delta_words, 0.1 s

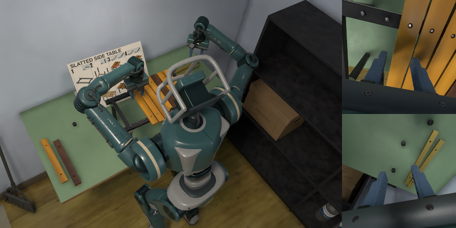R 216 1143 1225, 0 100 1, -96 0 26, 42. L -85 1177 960, 1 100 -1, 86 -1 51, 42. Base. Camera 1416, 6 81 59, 100 -7 0

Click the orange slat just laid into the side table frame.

R right 0 L right 1 up 2 near 30 tipaway 0 B500500500
